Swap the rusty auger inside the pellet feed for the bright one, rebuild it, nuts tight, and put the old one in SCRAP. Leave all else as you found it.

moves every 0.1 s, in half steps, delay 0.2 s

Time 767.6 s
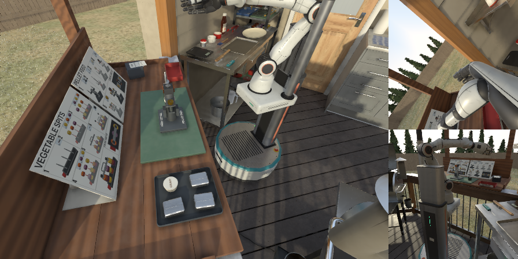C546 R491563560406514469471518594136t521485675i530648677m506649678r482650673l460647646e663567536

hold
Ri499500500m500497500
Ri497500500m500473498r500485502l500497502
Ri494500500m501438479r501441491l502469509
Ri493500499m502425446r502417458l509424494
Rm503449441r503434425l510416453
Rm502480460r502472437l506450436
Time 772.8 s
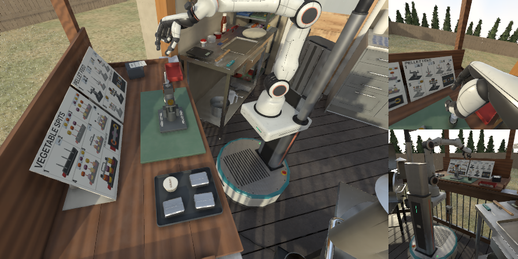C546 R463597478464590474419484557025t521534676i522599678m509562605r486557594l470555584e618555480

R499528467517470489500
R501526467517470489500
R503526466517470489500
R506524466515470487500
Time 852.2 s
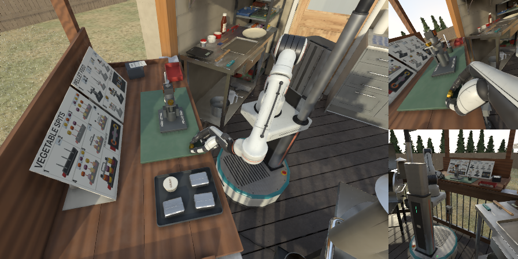C546 R501670388420559499499501600011t523543676i522589678m509563591r485561581l469559574e594574430

Rt500498500i500503500
R505498503t500497500i500503500
R505496503t499491500i499509500m500500503r500499502l500499502
R504492502m500500506r501495505l501496505
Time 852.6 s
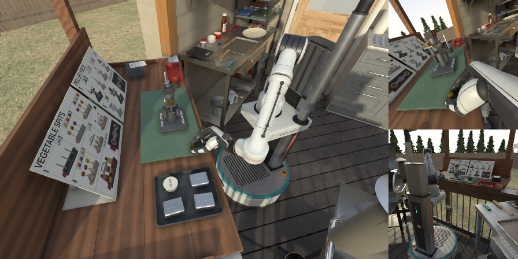C546 R502670388420560499499500600016t523540677i523593678m509563591r485561581l469559574e594574430

R503474503502498499500m500499506r501496506l501498504
R500456503501494494500t499498500m500500508r500499504l502497505
R498456504501488486500m500502505r500500503l501498504
R495464507503482479500m500500503r500500503l501499504
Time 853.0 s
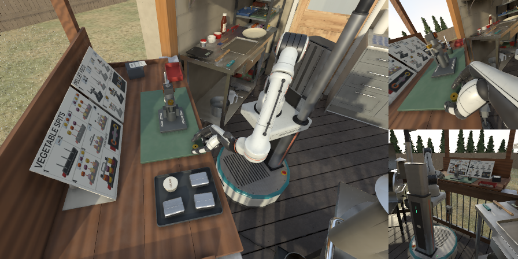C546 R503664388422562496495500600027t522533677i522600678m509562600r486557588l470555580e595572433

R495472507504478476500m500500503r500500503
R495474507502478475500r500500503l500501502
R497478505502484480500m500500503r500500503l500501502
R498484504501488486500m500499502
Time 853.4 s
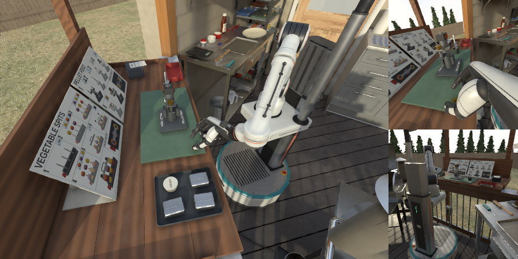C546 R502659388435575487480500598027t521533677i522600678m509563604r486557592l470555583e598565443

R500492503501494492500
R500496503500498497500
hold
hold
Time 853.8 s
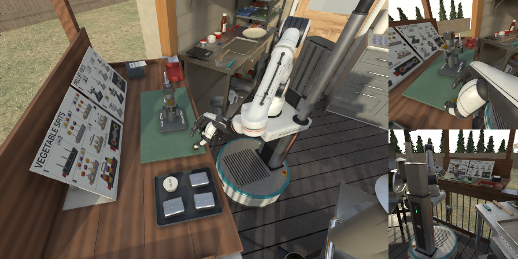C546 R502658388440579485476500597027t521533677i522600678m509562605r486557593l470555584e599564446

hold
R501480504502492496500
R499458506505484491500
R498440507507478484500
R495432504509474482500
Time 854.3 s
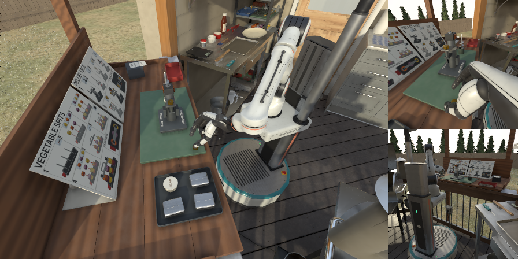C546 R502654388444581483471499596027t521533677i522600678m509562605r486557593l470555584e600562450

R494430505509470482500
R494436508510470484500
R489440512511472485500
R487444513511472485500
